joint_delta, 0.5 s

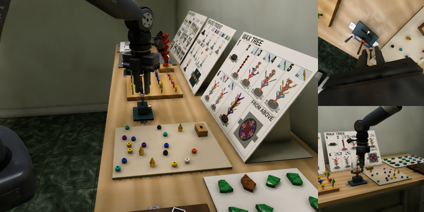R joints -4 42 79 0 59 -19, 555 37 110, 0 0 -100, 40 -92 0, 24. Torso joints 546. Base. Camera 102 -608 420, 57 70 -43, 77 -63 -1

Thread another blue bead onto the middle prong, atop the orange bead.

R552445515500541447500 B500500500
